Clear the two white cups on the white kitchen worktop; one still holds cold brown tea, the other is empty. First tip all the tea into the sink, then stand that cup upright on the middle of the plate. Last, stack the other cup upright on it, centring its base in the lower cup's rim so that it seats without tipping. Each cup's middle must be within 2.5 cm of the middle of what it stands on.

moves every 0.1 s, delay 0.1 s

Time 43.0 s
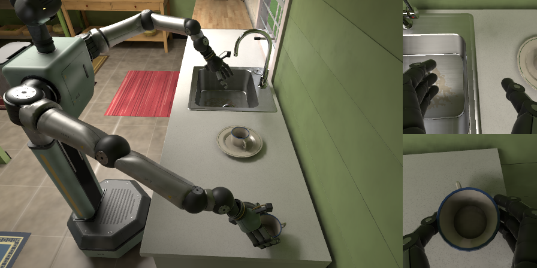C542 R555692349571570500500500400076t500451645i523544647m500544647r477544647e432631376 L533661534559580492485501401101t500560645i523441647m500441647r477442647e428601582

Rt500509500i500493500m500492500r500493500
Rt500521498i500488499m500486499r500488499
R496495502t500527496i500487498m500484498r500486498
R496490502t500527496i500484498m500480498r500482498e498505498
R496481504t500528495i500483497m500479497
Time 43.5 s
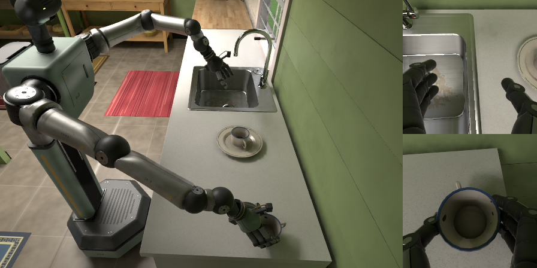C542 R555692349571570500500500400072t500453645i523539647m500543647r477541647e432630376 L533661534559580492485501401101t500560645i523441647m500441647r477442647e428601582

R495472506500501500500t500526496i500485498m500480498r500483498
R496462510500502499500t500525497i500486498m500482498r500484498
R496457518500502499500t500523497i500487498m500483498r500485498
R497460529500502500500r500486498
R499469542500503500500t500522497i500488498m500484498
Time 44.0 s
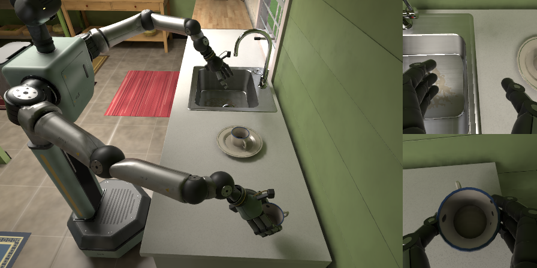C542 R555677353571570498498500400071t500453645i523539647m500542647r477540647e428637371 L533661534559580492485501401101t500560645i523441647m500441647r477442647e428601582

R500483550500504500500
R499493553500504500500t500521498r500487498
R499498554500504500500
R498500554500504500500
R498499553500504500500i500489499m500485498
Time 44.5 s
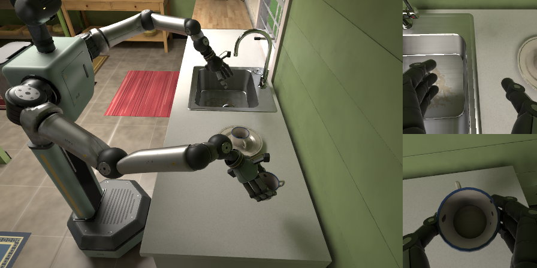C542 R554669379571570493490500400072t500453645i523539646m500542647r477540647e429647379 L533661534559580492485501401101t500560645i523441647m500441647r477442647e428601582

R499499553500504500500t500521498
R499500554500504500500
R498500553500504499500
R498500552500504499500
R498500553500504500500e507502532
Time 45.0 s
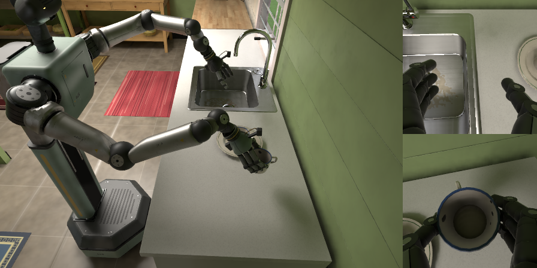C542 R554669408570570487482500402072t500453645i523539647m500542647r477540647e431652392 L533661534559580492485501401101t500560645i523441647m500441647r477442647e428601582

R499499553500504500500
R498500553500504500500
R498499547500503499500
R498500541500502500500
R499499531500502500500
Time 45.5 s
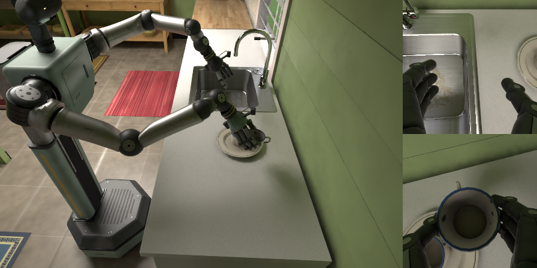C542 R553670436569570482475500403072t500453645i523539647m500542647r477540647e434651408 L533661534559580492485501401101t500560645i523441647m500441647r477442647e428601582

R498499521
R498499511
hold
hold
hold
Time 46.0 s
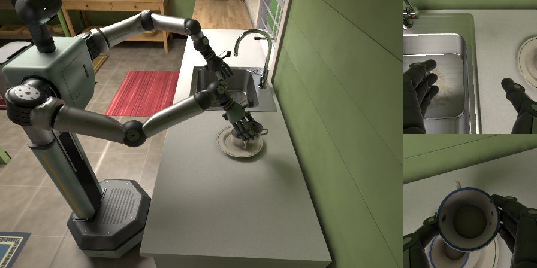C542 R553670447569570481474500404072t500453645i523539647m500542647r477540647e436648415 L533661534559580492485501401101t500560645i523441647m500441647r477442647e428601582

R498499499
hold
hold
R497499498
hold
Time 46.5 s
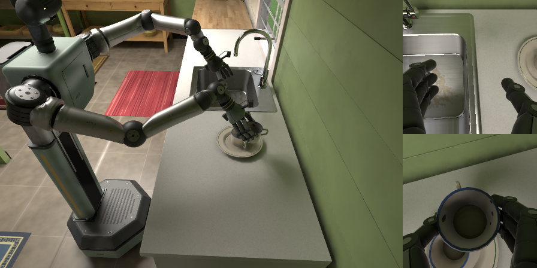C542 R553670447569570481474500403072t500453645i523539647m500542647r477540647e436649415 L533661534559580492485501401101t500560645i523441647m500441647r477442647e428601582

hold
hold
R497498502
R495499505
R491499511500499500500
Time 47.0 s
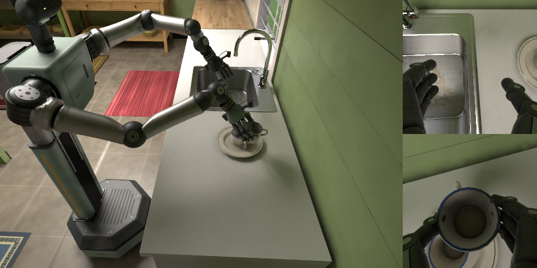C542 R553670447569570481474500404072t500453645i523539647m500542647r477540647e436649415 L533661534559580492485501401101t500560645i523441647m500441647r477442647e428601582

R488499517501498501500
R485500523501498502500
R484502525500498502500
R486506521500498501500
R489509514
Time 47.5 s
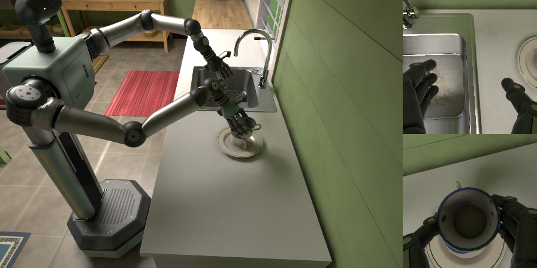C542 R547671457568572484477500403072t500453645i523539647m500542647r477540647e434652419 L533661534559580492485501401101t500560645i523441647m500441647r477442647e428601582

R493510506 L499499498
R497507501
R499503499
hold
hold
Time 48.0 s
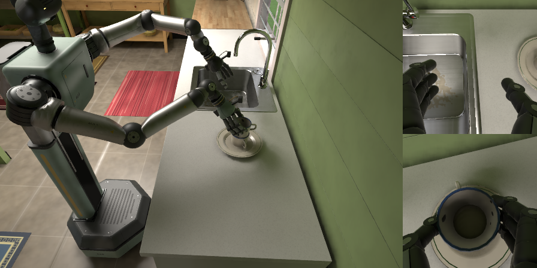C542 R544676461567572484477500403072t500453645i523539647m500542647r477540647e433655420 L533661534559580492485501401101t500560645i523441647m500441647r477442647e428601582

hold
R498499499
R498501499
R498503499
R498503499
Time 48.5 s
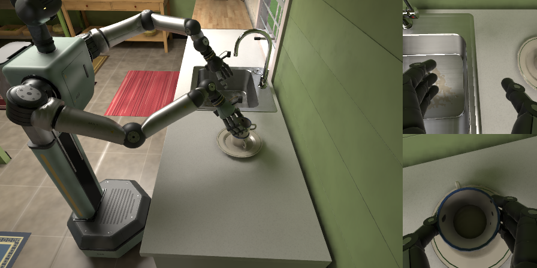C542 R544676462567572484478500403072t500453645i523539647m500542647r477540647e433655420 L533661534559580492485501401101t500560645i523441647m500441647r477442647e428601582

R498503499e498502504
R498504499
R498504499
R499503498
R499502498
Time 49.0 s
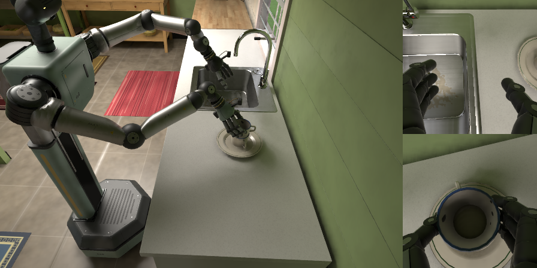C542 R544679462567572484478500403072t500453645i523539647m500542647r477540647e432657420 L533661534559580492485501401101t500560645i523441647m500441647r477442647e428601582

R498501499
hold
hold
hold
hold
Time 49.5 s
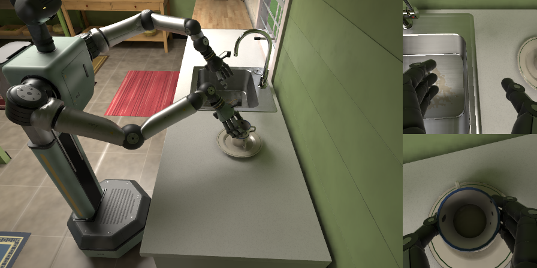C542 R544680462568572484478500403072t500453645i523539647m500542647r477540647e432657420 L533661534559580492485501401101t500560645i523441647m500441647r477442647e428601582

hold
hold
hold
hold
hold
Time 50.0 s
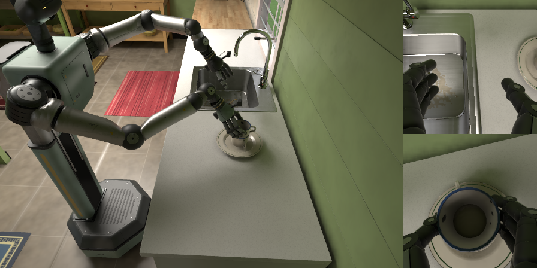C542 R544680462568572484478500403072t500453645i523539647m500542647r477540647e432657420 L533661534559580492485501401101t500560645i523441647m500441647r477442647e428601582

Rt500517499i500491499m500487499r500490499
Rt500507500i500496500m500495500r500496500
Rt500499500i500501500m500501500r500501500
hold
Ri500501500m500501500r500501500
